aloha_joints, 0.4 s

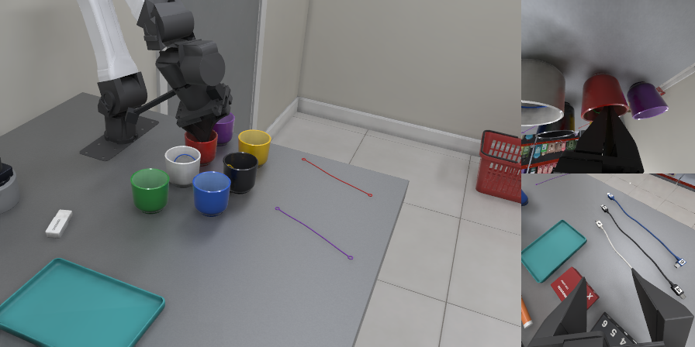R joints -43 -3 126 56 46 85, 339 -356 120, 48 50 -72, 77 -63 8, 75. L joints 18 -24 142 47 118 29, 252 301 48, 37 38 -85, -31 91 27, 1. Camera 681 -533 569, -29 79 -53, 92 38 8
[0.321, -0.422, 2.480, 0.815, 2.065, 0.514, 0.02, -0.751, -0.057, 2.201, 0.984, 0.806, 1.482, 1.00]

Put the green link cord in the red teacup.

[0.326, -0.415, 2.480, 0.818, 2.071, 0.518, 0.12, -0.751, -0.057, 2.201, 0.984, 0.806, 1.482, 1.00]
